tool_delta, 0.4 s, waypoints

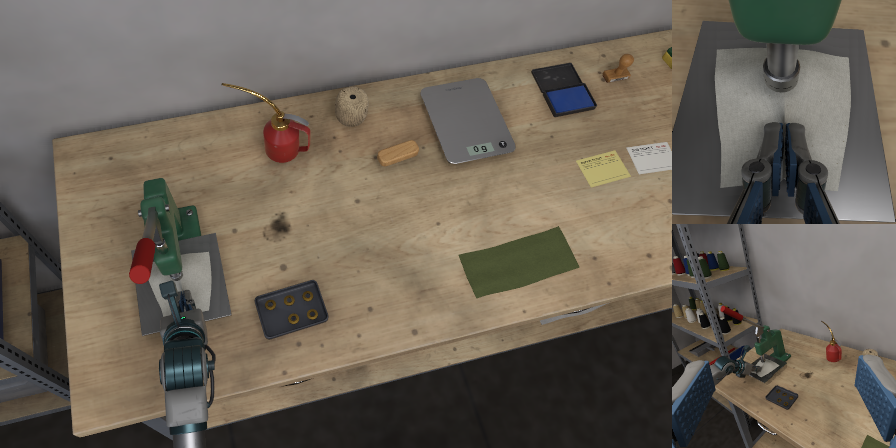R 444 535 118, -81 7 59, 59 8 80, 96. L -233 1094 371, -20 64 74, 96 -1 26, 2. Base. Camera 2043, 5 90 44, 100 -5 0

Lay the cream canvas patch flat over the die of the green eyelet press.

R500500499500500500500 L502499503500500501499 B500499500
